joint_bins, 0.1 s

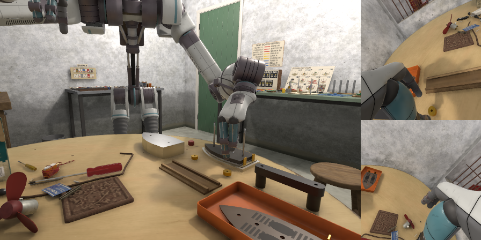R joints 82 58 -52 131 -126 93 -119, 613 -212 422, 0 0 -100, 100 0 0, 119, tips 21 -14 152, 30 130 154, 6 130 155. L joints 39 29 -17 95 47 -70 -22, 715 228 82, -1 -1 -100, -77 63 0, 29, tips 21 -22 153, 22 -89 155, 8 -54 93. Torso joints 503. Base. Camera 1236 -54 291, -95 25 -21, 25 97 0

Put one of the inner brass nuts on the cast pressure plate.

128 128 128 128 128 128 128 255 128 128 128 128 128 128 128 128 128 128 128 128 128 128 128 128 48 128 129 128 128 127 128 128 128 128 128 128 128 128
